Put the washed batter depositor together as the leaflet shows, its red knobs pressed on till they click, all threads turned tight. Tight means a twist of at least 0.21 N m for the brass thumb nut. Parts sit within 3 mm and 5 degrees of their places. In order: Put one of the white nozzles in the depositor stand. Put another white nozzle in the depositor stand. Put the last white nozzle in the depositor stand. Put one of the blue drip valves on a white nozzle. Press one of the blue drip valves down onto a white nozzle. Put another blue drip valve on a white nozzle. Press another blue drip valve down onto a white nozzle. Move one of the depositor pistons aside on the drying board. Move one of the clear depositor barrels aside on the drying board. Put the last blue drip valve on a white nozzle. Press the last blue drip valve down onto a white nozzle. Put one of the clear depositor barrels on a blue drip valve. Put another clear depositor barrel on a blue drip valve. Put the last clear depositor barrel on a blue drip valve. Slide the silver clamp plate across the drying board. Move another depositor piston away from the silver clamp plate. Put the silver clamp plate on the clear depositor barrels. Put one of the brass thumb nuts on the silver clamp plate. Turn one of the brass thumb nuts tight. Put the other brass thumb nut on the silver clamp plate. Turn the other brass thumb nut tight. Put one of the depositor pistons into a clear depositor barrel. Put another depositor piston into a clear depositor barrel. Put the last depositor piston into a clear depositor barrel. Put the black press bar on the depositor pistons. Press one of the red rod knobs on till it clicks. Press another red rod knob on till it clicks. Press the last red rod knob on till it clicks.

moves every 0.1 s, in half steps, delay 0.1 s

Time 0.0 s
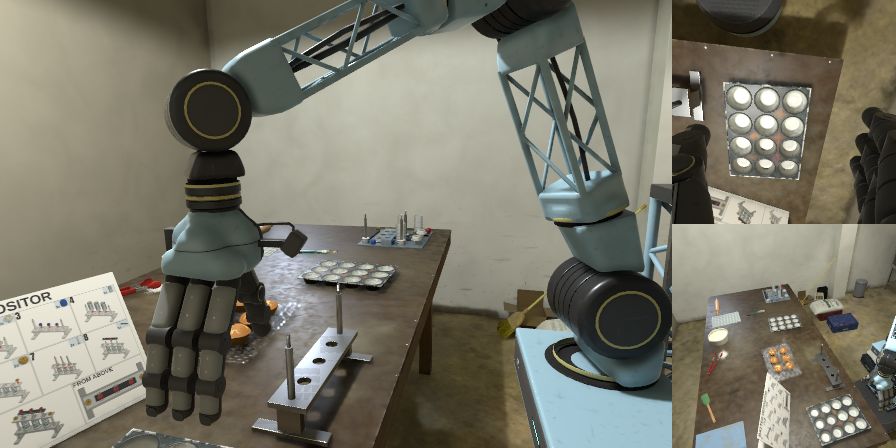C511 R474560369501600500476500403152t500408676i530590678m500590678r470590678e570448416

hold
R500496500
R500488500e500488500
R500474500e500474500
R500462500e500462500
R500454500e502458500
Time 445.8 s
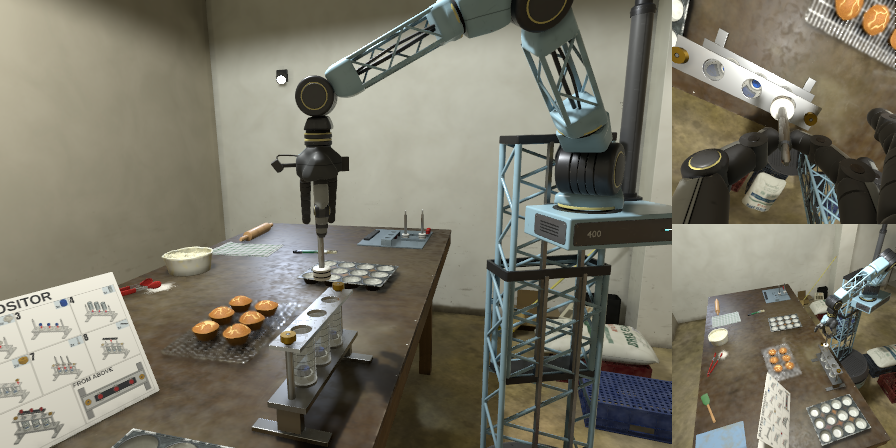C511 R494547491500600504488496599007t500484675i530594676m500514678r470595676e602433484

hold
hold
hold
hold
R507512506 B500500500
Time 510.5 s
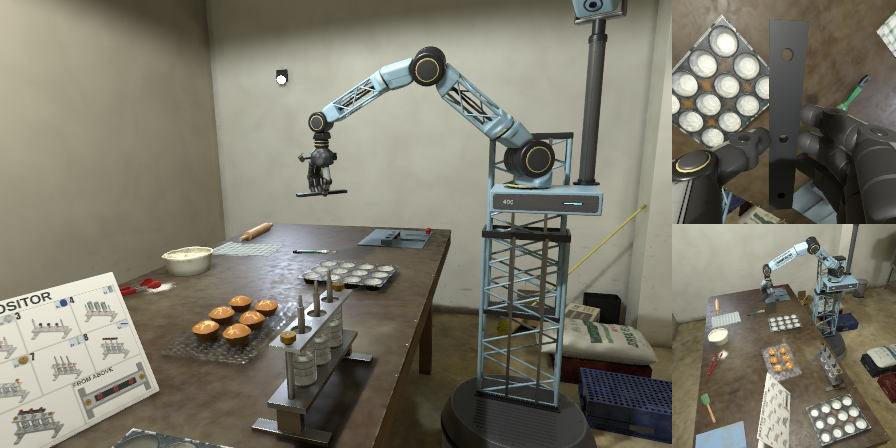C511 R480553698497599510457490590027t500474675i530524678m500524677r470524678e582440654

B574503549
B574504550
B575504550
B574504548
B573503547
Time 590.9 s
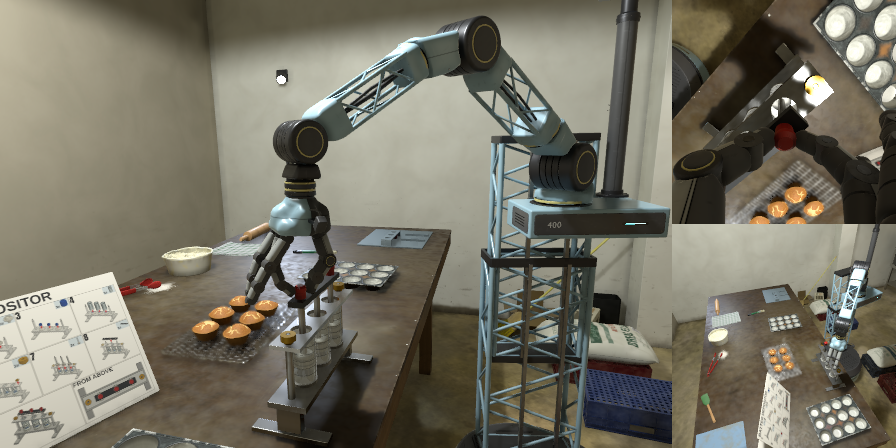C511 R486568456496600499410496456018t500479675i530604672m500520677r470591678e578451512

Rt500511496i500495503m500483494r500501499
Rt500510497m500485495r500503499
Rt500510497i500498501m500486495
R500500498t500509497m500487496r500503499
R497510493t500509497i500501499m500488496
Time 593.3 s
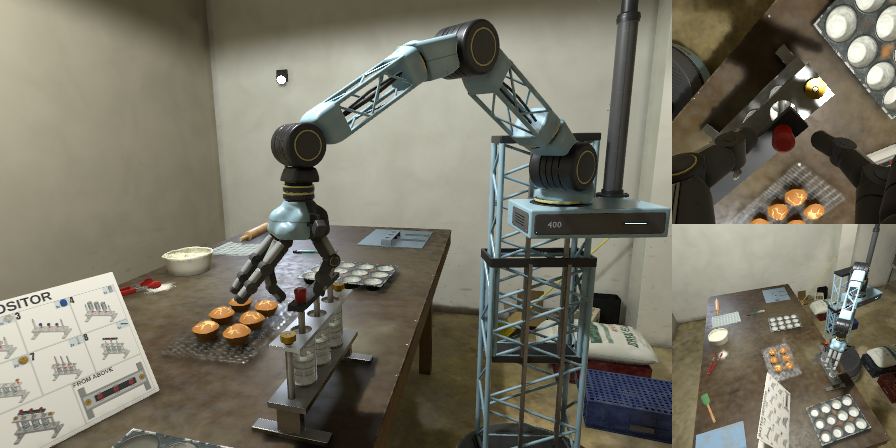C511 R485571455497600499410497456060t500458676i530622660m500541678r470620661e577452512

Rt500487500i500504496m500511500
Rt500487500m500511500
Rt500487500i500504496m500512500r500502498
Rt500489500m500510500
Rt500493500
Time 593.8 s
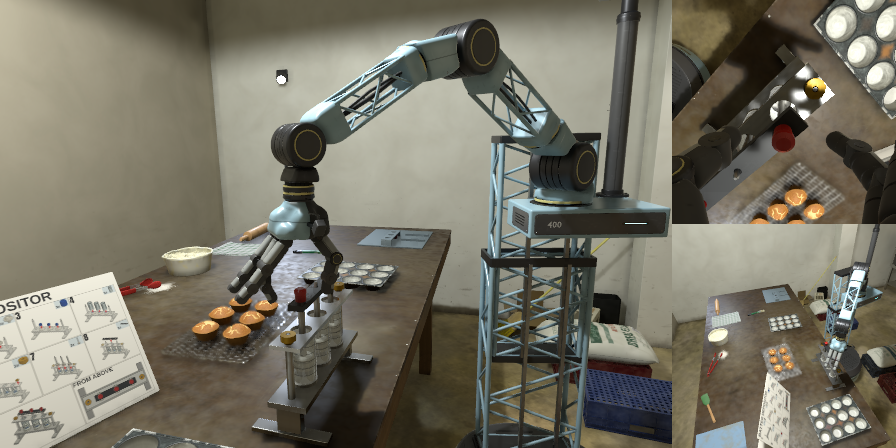C511 R485571455497600499410497456096t500440676i530621660m500559678r470622659e577452512

hold
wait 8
R502494500
R502482500
R500468502500502500500
R498458508500506500500
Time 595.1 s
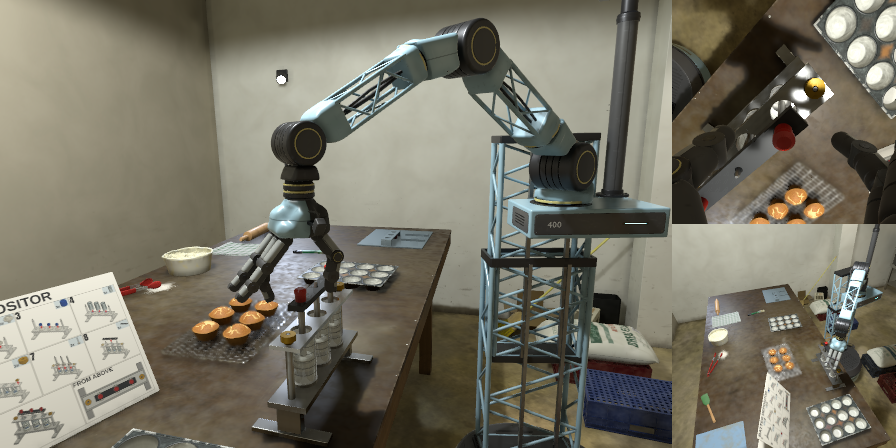C511 R485569455497600499410497456104t500435676i530621660m500563678r470622659e577452512

R498456518500510498500
R496466530501518494500
R493476541502526492500
R490486547502530492500
R489490551502532492500
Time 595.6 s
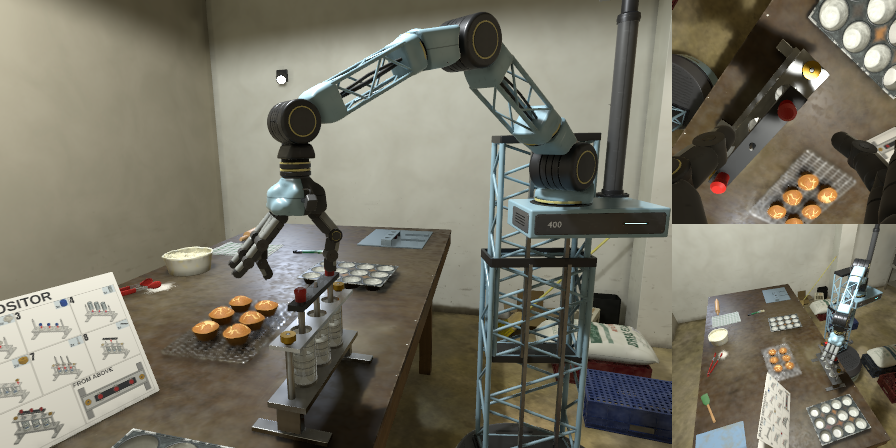C511 R484560461500600500405500469105t500435676i530621660m500563678r470622659e578448515

R491492551502532492500
R492492549502530492500
R493492543501526494500
R493494535501522494500
R495496523501516496500
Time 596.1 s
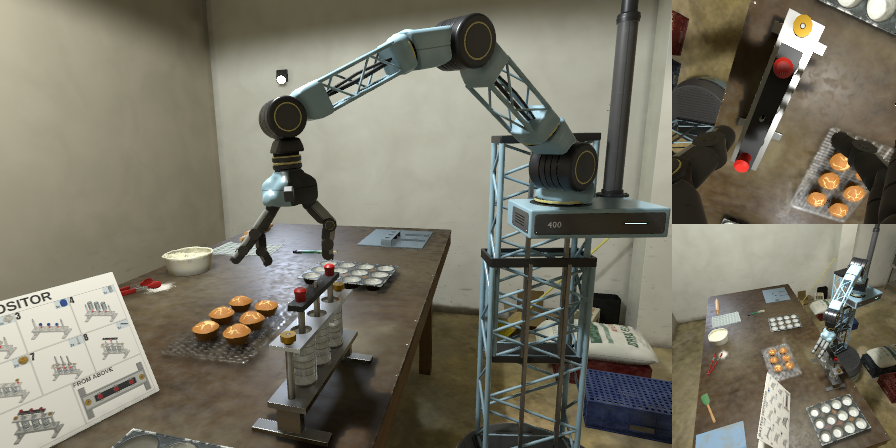C511 R482557474506600500400506496105t500435676i530621660m500563678r470622659e576447519

R497498516501510496500
R500498510
hold
hold
hold
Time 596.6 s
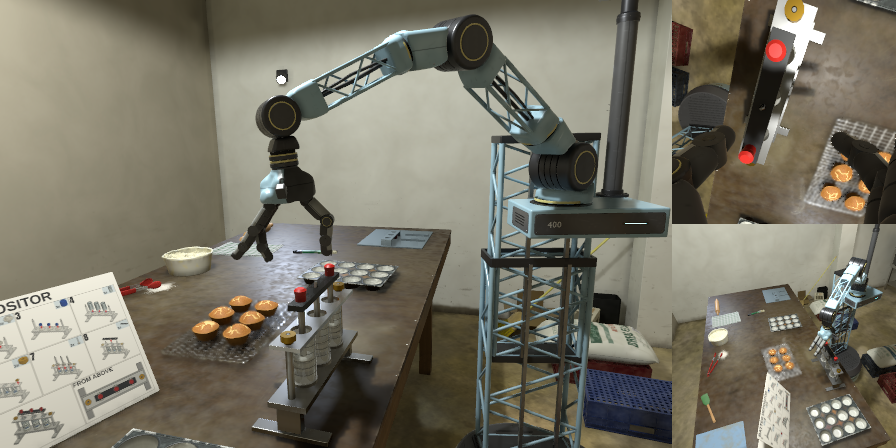C511 R481557478509600500401509505105t500435676i530621660m500563678r470622659e575447520

B500500499
B496500495
B488500487
B479500478
R498498508500502500500 B470501470
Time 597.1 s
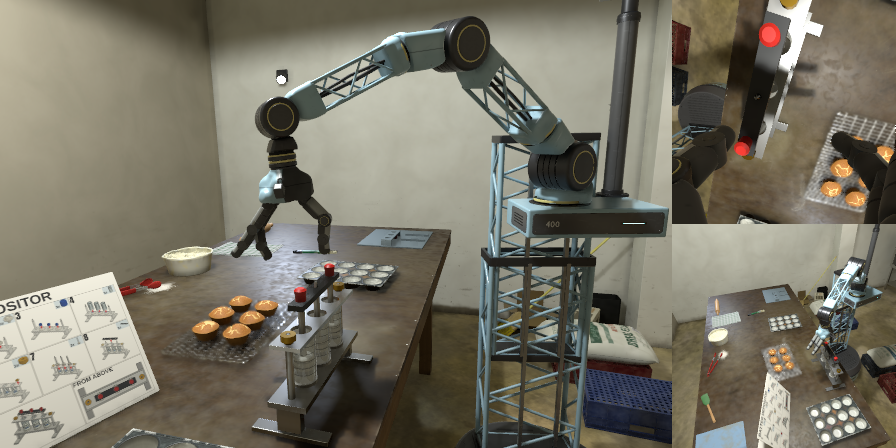C511 R479557485509600500401509507105t500435676i530621660m500563678r470622659e575448524

R499498506 B462501462
B455502455
B449502448
B444503443
R502498502 B438504438
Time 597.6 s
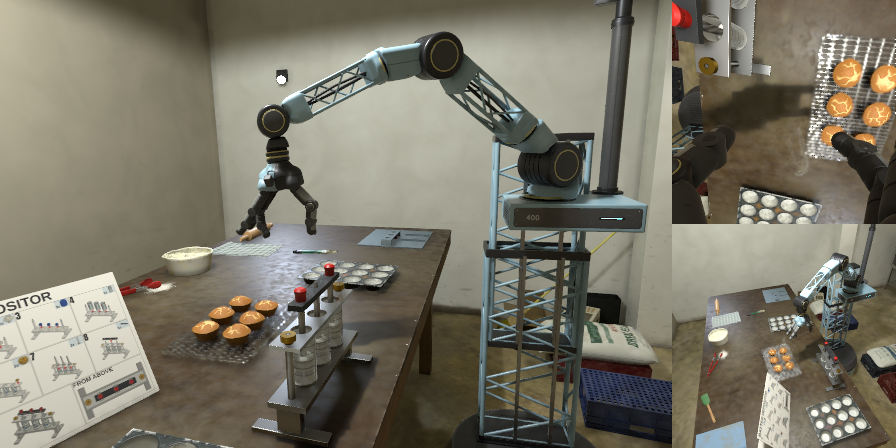C511 R468557539509600499403509524105t500435676i530621660m500563678r470622659e569448558

B434504434
R501498504 B431504433
B429505430
B428505427
R501500504 B428505429
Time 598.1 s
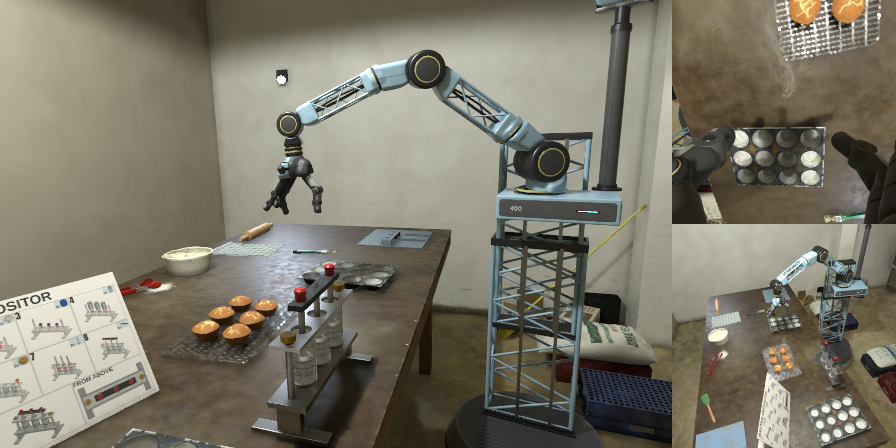C511 R470557626509600496413509548105t500435676i530621660m500563678r470622659e572448617

B429505431
B432505432
B435504436
B439504440
R501498494 B444503445
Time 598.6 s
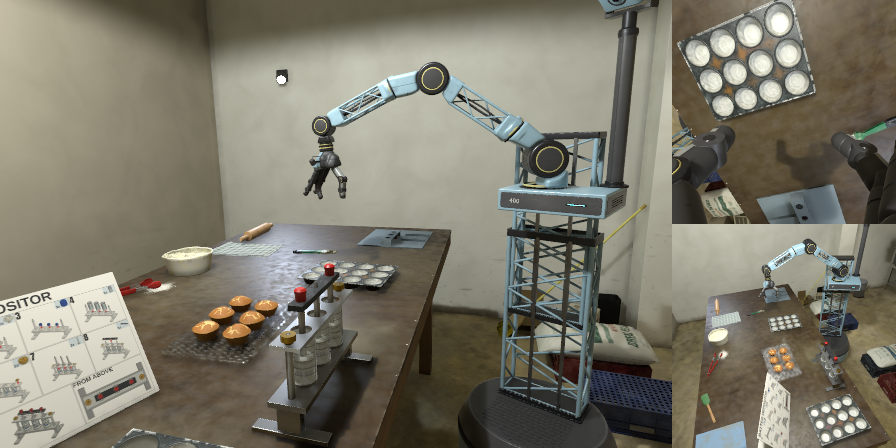C511 R497557717507600494429509570105t500435676i530621660m500563678r470622659e595448686

B450503450
B456502457
B464502464
R499500496 B472502473
R497500495 B480501481
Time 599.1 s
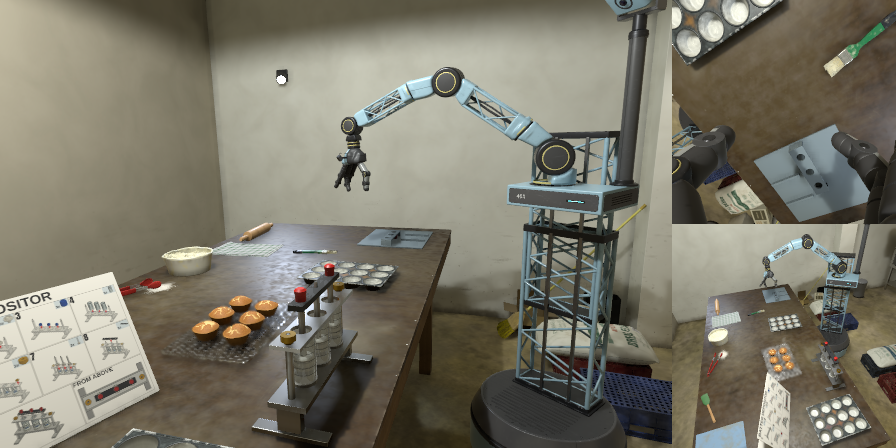C511 R521556760506600493440509579105t500435676i530621660m500563678r470622659e612448713

B488501490
R497500493
hold
hold
hold
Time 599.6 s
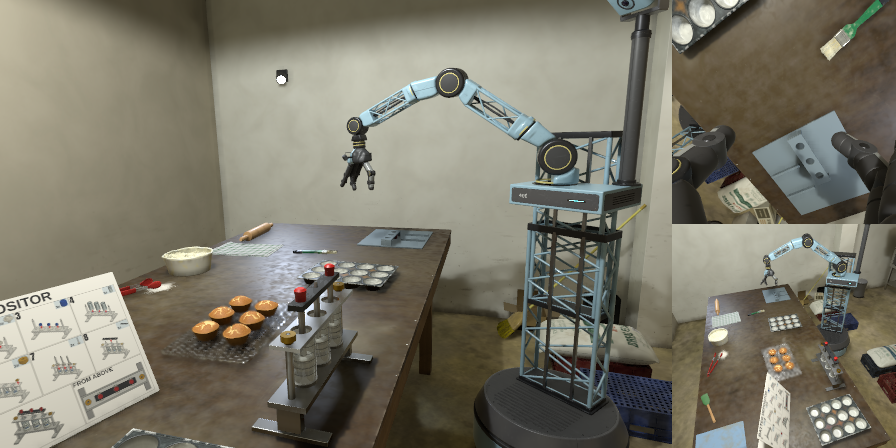C511 R525557766506600493442509581105t500435676i530621660m500563678r470622659e617448720

hold
hold
hold
hold
Ri500501499m500494500r500499501
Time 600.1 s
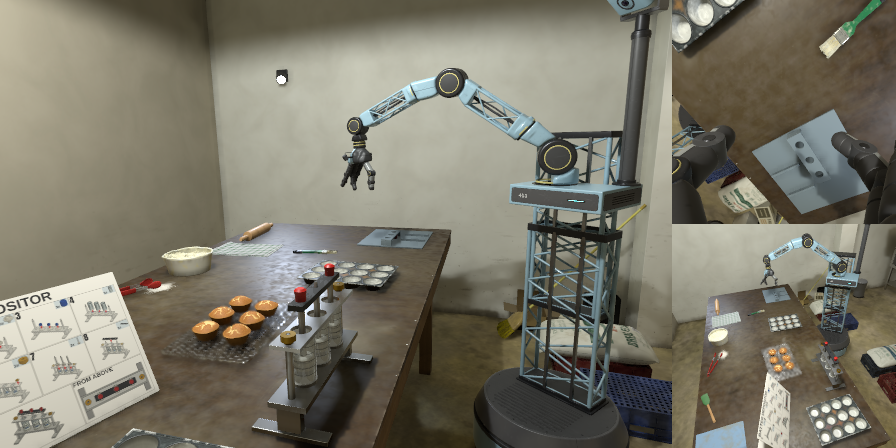C511 R526557767506600493442509581105t500435676i530621660m500563678r470622659e617448720

Ri500492506m500475500r500490508
Ri500484512m500482503r500481514
Ri500491506m500484502r500486510
Ri500482510m500485502r500475514
Ri500474513m500482500r500474513
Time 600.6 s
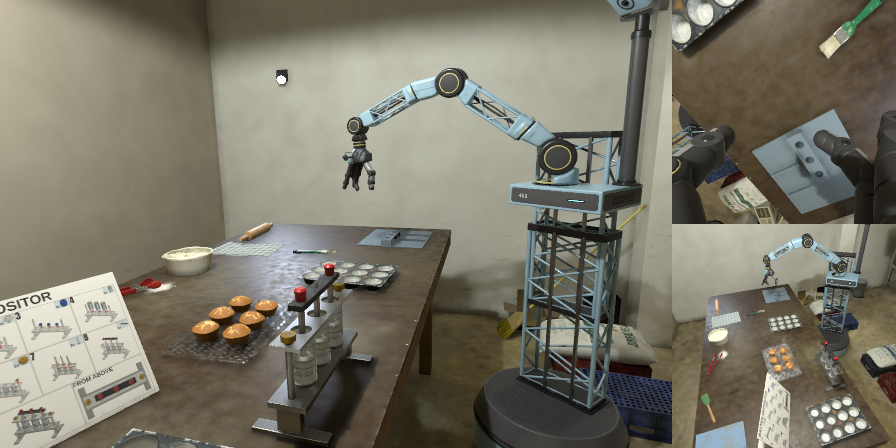C511 R526557767506600493442509581083t500435676i530605672m500541681r470606672e617448720

Ri500474511m500482499r500474511
Ri500473509m500482498r500473509
Ri500472507m500483497r500472507
Ri500472505m500489498r500472505
Ri500471503r500472502
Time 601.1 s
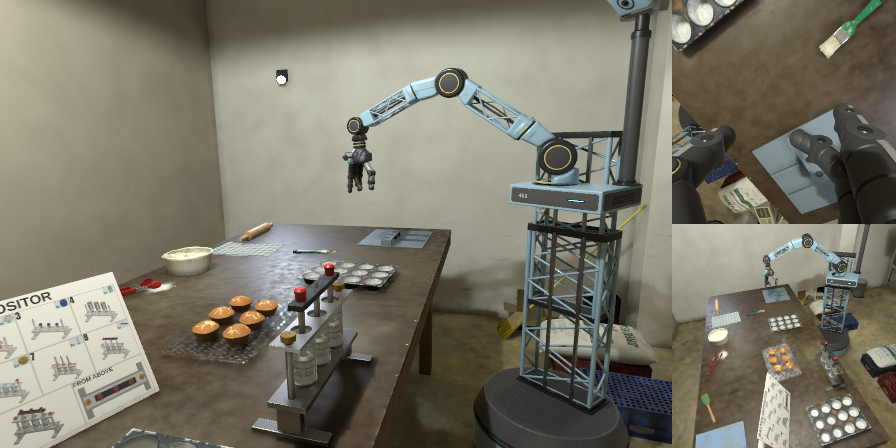C511 R526557767506600493442509581056t500435676i530559690m500514679r470563688e617448720

Ri500471501r500472500
R502500500i500478499r500472498
R507506508498506500500r500472496
R513512515496514499500i500498500r500473494
R521522525494522499500i500507501r500475492
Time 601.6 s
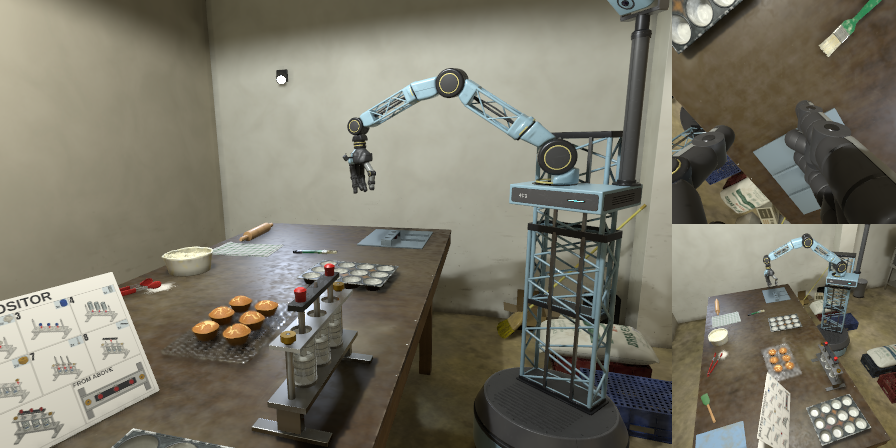C511 R527558768506599492446510584053t500435676i530520691m500511678r470515686e617448721

R526526532494526501500i500508501r500482493
R533532538492532500500i500503500r500487493
R538538543490538500500r500491494
R541542548490542500500i500498499r500493494
R543544550490542500500i500494499r500494494
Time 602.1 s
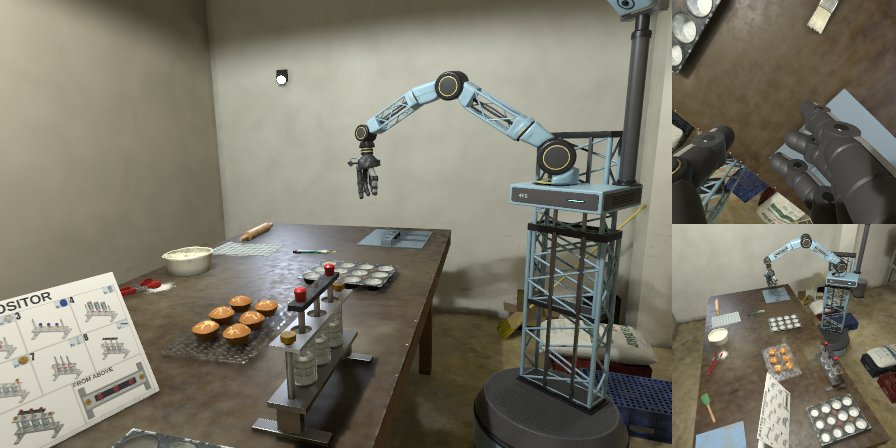C511 R536567779502598483475517595053t500435676i530525691m500511678r470493675e619450729

R545544550488542499500i500492498r500494494
R545542550488542499500i500491498r500494493
R543542550490542500500i500492498r500495493
R543542548490542500500i500493497r500495493
R543544548490544500500i500494497r500496493
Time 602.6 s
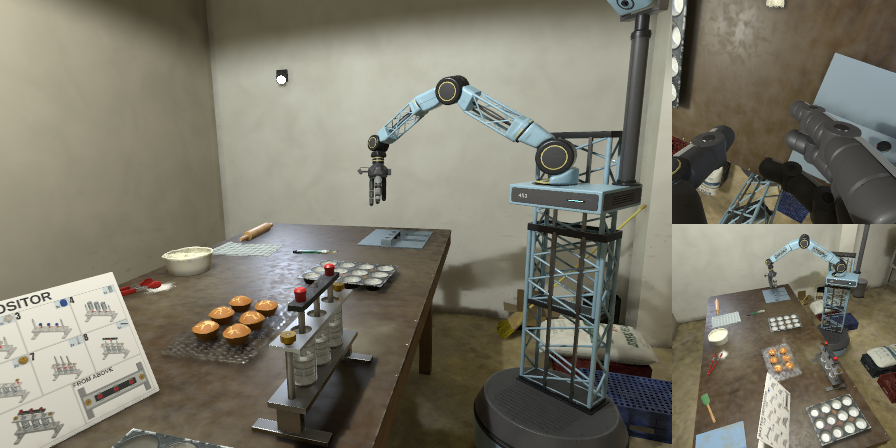C511 R546577790495596474509526596053t500435676i530514689m500511678r470484665e622453738

R545544550489544502500i500494497r500496493
R545542550491542504500i500493496r500496493
R545542548491542504500i500492496r500496492
R543542548491542504500i500492495r500497492
R543544548492542507500i500493495r500497492
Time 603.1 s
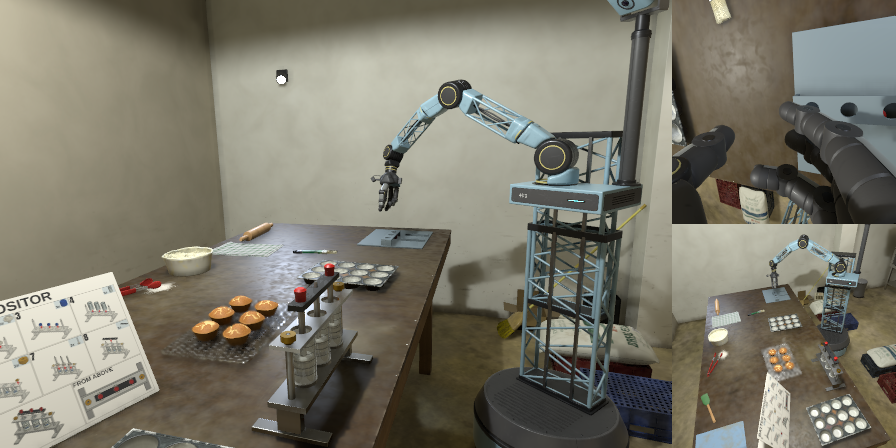C511 R557589803482594470545535582053t500435676i530502682m500511678r470478653e627457749

R545544548494542509500i500493495r500498492
R547542547494544509500i500494495r500498492
R547542547494544509500i500494494r500499492
R545542546494542509500i500494494r500499492
R543542546494542511500i500494494r500499492
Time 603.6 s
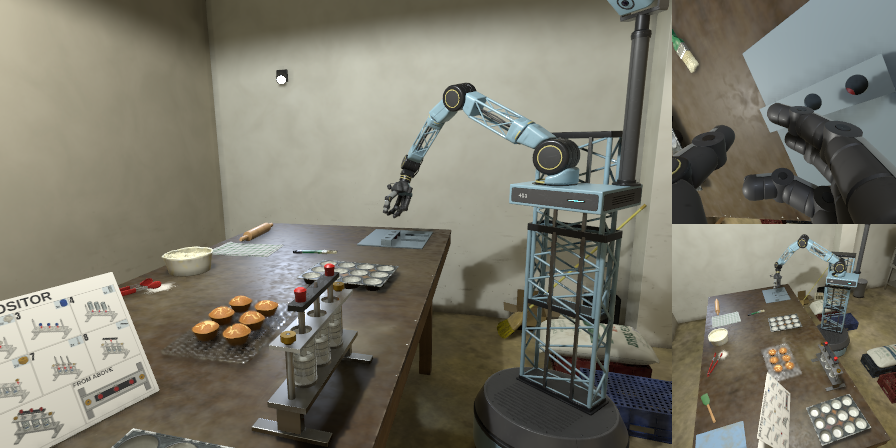C511 R568601816464590474570544556053t500435676i530491673m500511678r470474640e635459760

R543544546494542511500i500495493r500499492
R545544546496542509500i500495493r500500492
R543542546496542509500i500495493r500500492
R542540544494542509500i500495493r500501492
R540538541494538509500i500496493r500501492
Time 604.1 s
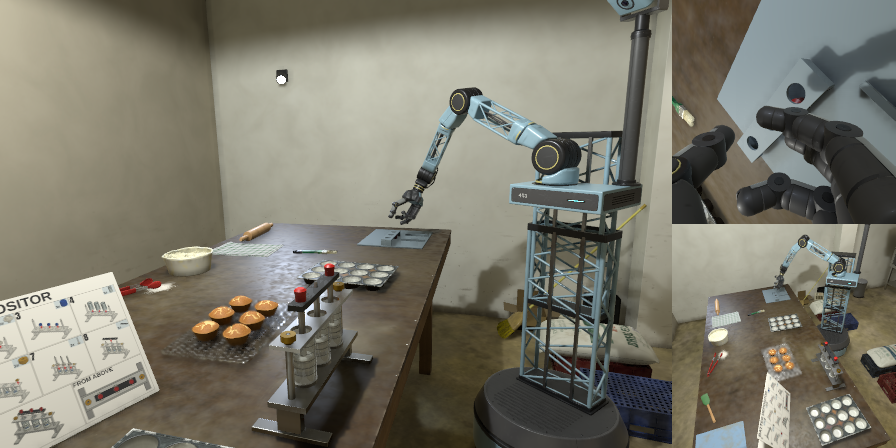C511 R579612829449585487582553523053t500435676i530483663m500511678r470473627e645463771

R532538531496530507500i500496493r500501494
R522536523499522504500i500497493
R512534513500514502500i500497492
R503530503i500497492
R502518500i500498492
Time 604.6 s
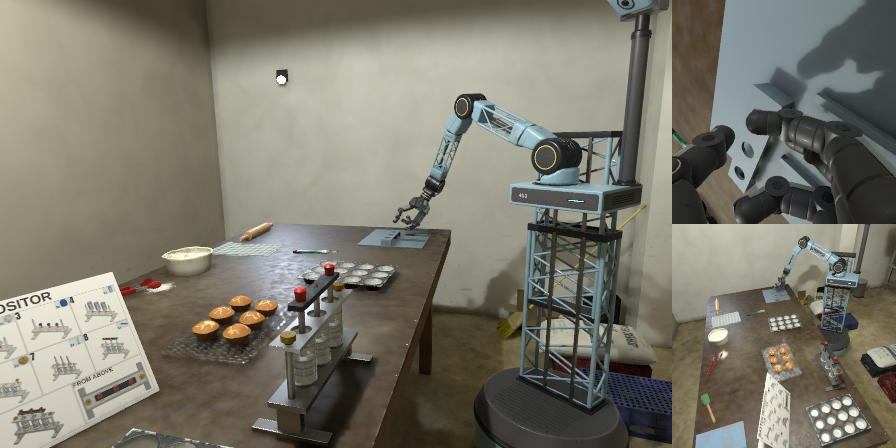C511 R585622836443582496582557504053t500435676i530476650m500511678r470475620e653468780

Ri500498492
Ri500499492
Ri500499492
Ri500501494
Ri500500492
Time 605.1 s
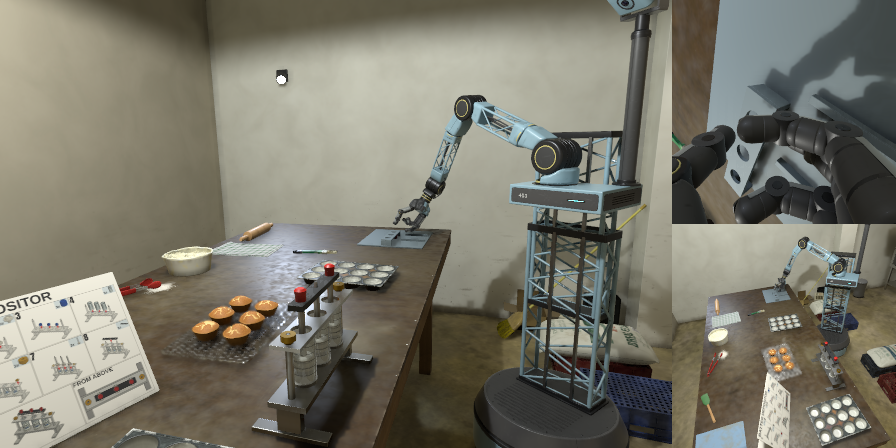C511 R586624836443582496582557504052t500436676i530474637m500511678r470475620e653470781

Ri500500492
Ri500499491
Ri500500491
Ri500501492
Ri500501494
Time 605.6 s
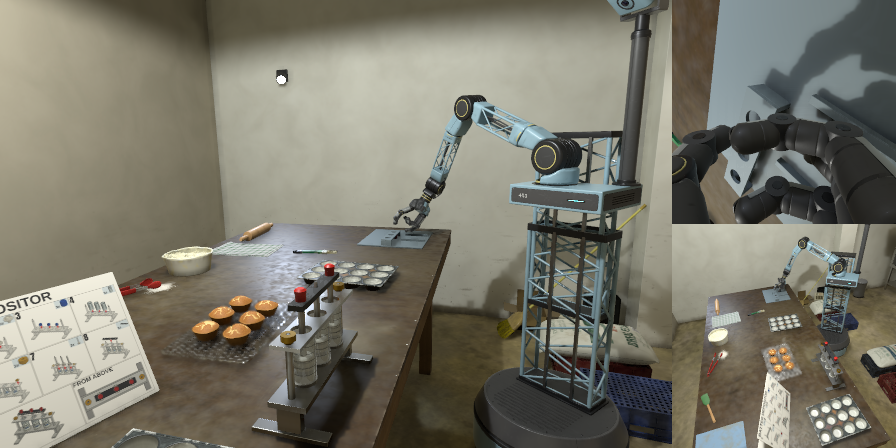C511 R586624836443582496582557504053t500435676i530474623m500511678r470475620e653470781

hold
hold
Ri500500499
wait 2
R494514499
R488528498
R482532496
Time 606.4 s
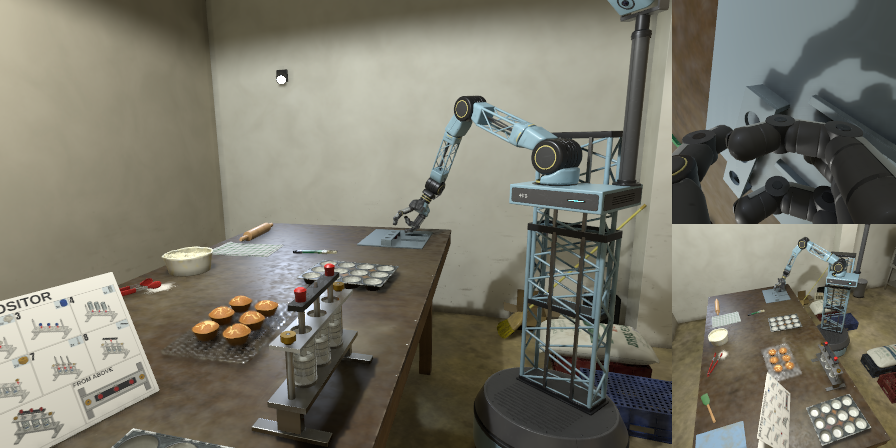C511 R585625836443582496582557504053t500435676i530475619m500511678r470475620e653471781

R480524498
R478512497
R474506497
R474500499
R478500497
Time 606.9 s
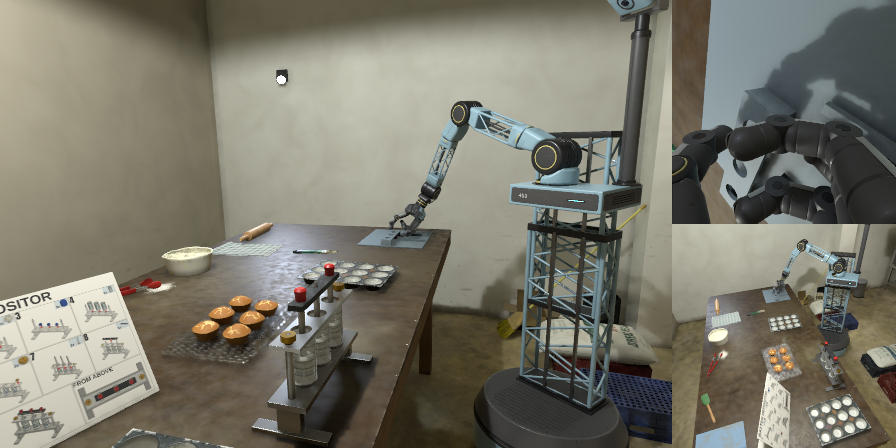C511 R578630835443582496582557504053t500435676i530475619m500511678r470475620e648477781

R480498498
R480500500
R480500500
R480500498
R480500498
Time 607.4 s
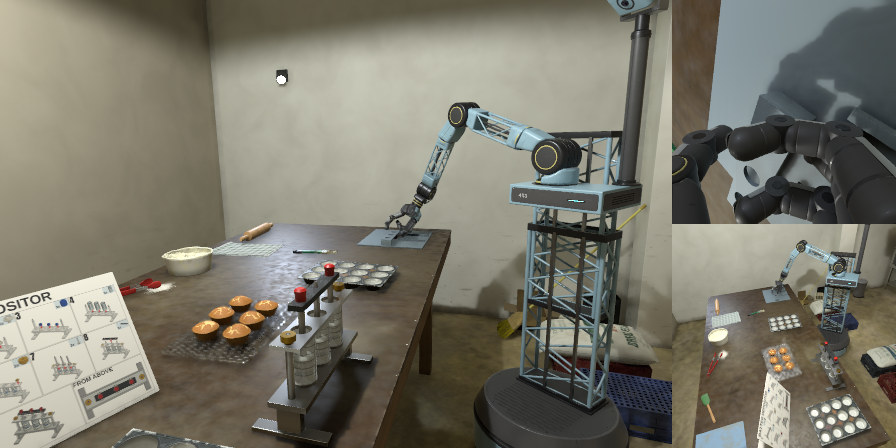C511 R573630835443582496582557504053t500435676i530475619m500511678r470475620e646478780

R482500498
R488500499
hold
hold
hold
R497498485
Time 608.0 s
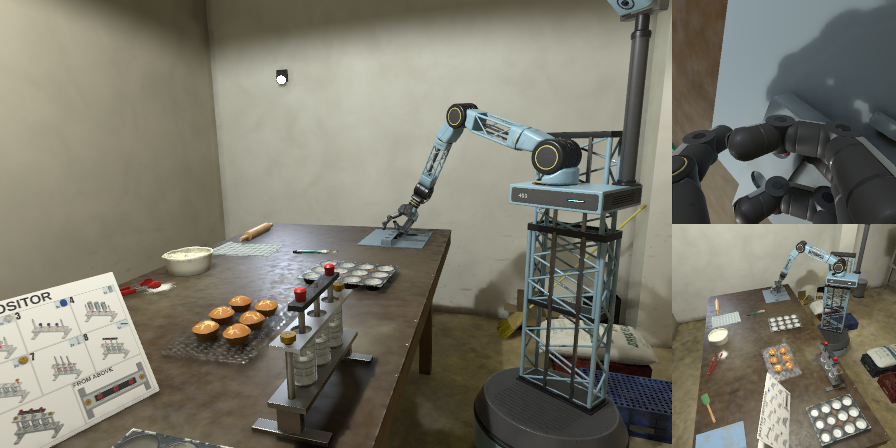C511 R570630835443582496582557504053t500435676i530475619m500511678r470475620e644479779

R492498472
R489498465
R487500465
R487500465m500499500
R489498465
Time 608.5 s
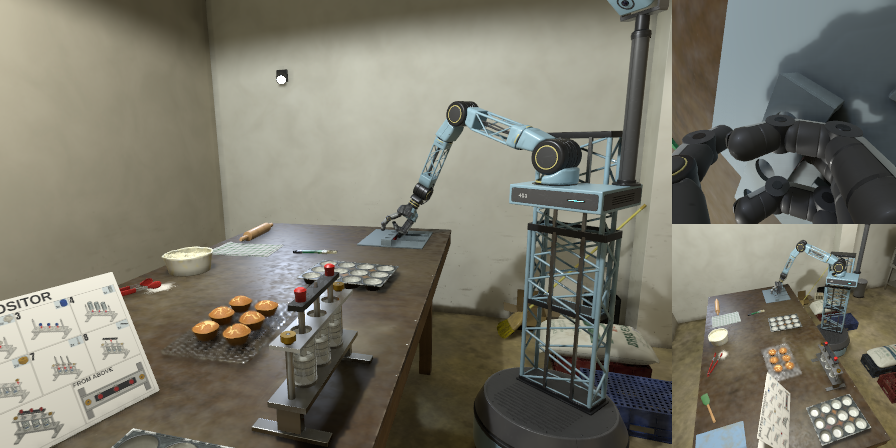C511 R568630828443582496582557504053t500435676i530475619m500511678r470475620e643476778

R489498465
R488500463
R488500463
R489500465
R489498465m500499499
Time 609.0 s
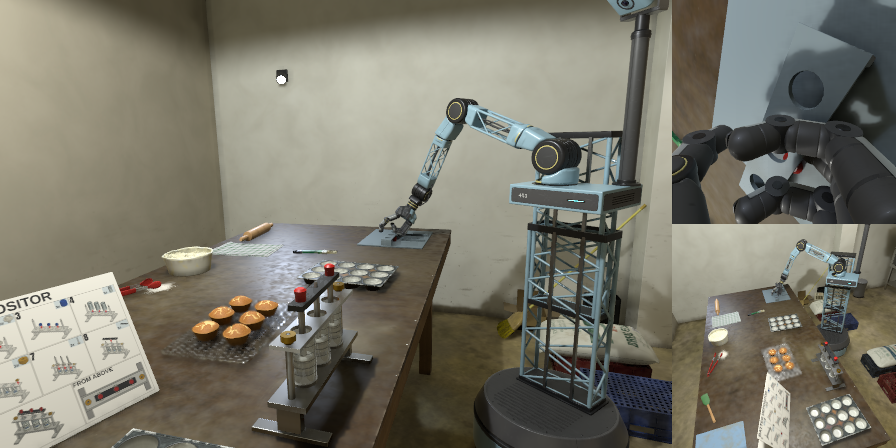C511 R565630819443582496582557504053t500435676i530475619m500511678r470475620e643474776

R489498467
R492500472500496500500
R495500476500494500500m500499500
R499498485500492500500m500500501
R502498490500488500500
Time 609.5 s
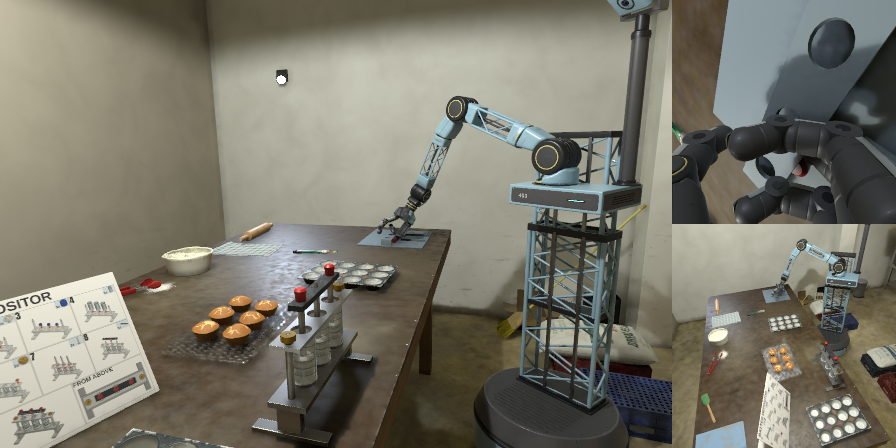C511 R562630811443582495582557506052t500435676i530475619m500510677r470475620e642472775

R504500493500486500500
R504502493500488500500
R504500493498488500500
R504498493500488500500
R502498492500486500500
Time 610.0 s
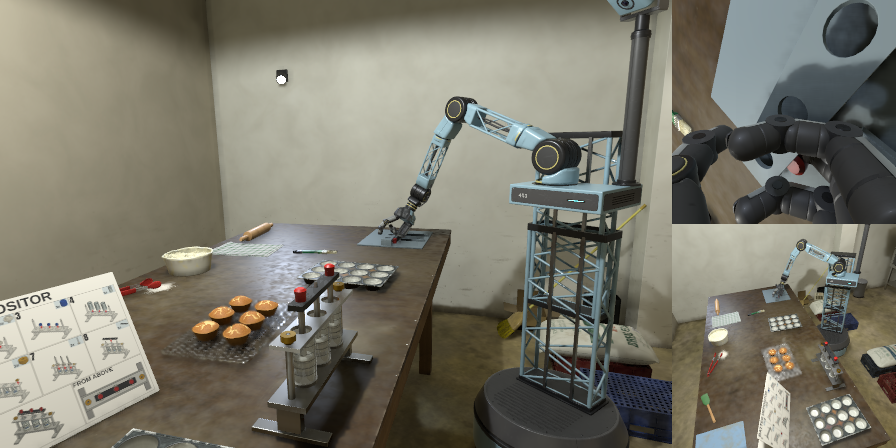C511 R563630808444582489581557515053t500435676i530475619m500510678r470475620e641472774

R502500490500486500500
R504500491500488500500
R506500493500488500500
R506498493500488500500
R504500493500488500500
